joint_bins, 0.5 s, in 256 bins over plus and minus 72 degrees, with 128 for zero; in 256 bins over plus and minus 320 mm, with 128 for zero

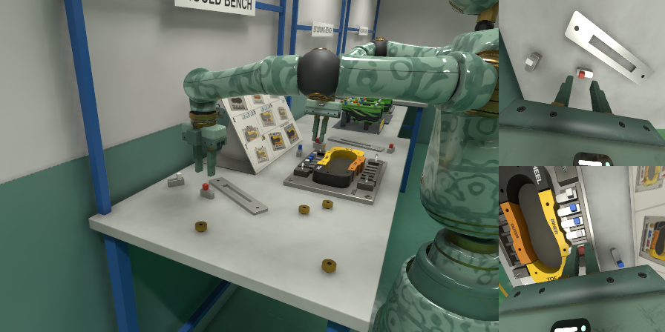R joints 109 29 -106 104 -102 72 -38, 481 -54 92, 0 26 -97, 100 0 0, 12. L joints 106 26 -118 39 -95 93 -117, 665 336 77, -1 0 -100, -99 15 1, 33. Torso joints 254. Base. Camera 198 1003 409, 42 -83 -37, -89 -46 3

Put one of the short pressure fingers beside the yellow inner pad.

127 127 127 128 126 127 129 0 128 128 128 128 128 128 128 76 128 128 128 128
